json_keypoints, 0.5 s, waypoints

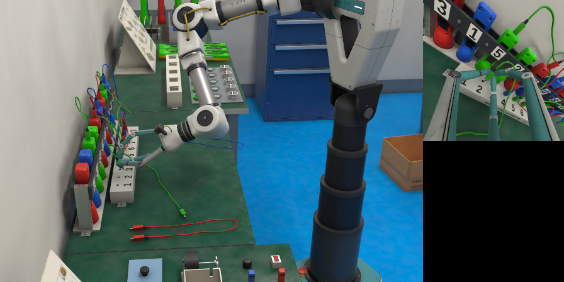R 651 -237 98, 79 -43 -44, -39 -90 18, 7, tips 0 -14 199, 6 5 197, -7 4 198. Base. Camera 1041 1111 863, -41 -79 -45, -89 46 0
{"arm": {"points": [556.3, -186.2, 150.3, 656.4, -225.2, 95.3, 645.9, -249.6, 100.0], "thumb": [0.0, -14.0, 198.7], "index": [6.4, 4.6, 197.4], "middle": [-6.6, 4.1, 197.9]}, "base": [0.0, 0.0, 0.000]}

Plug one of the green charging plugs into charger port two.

{"arm": {"points": [567.5, -194.4, 138.8, 668.5, -234.0, 85.7, 658.1, -257.9, 90.3], "thumb": [0.0, 8.0, 190.1], "index": [0.4, -10.5, 192.4], "middle": [-2.2, -10.8, 193.6]}, "base": [0.1, 0.1, 0.000]}
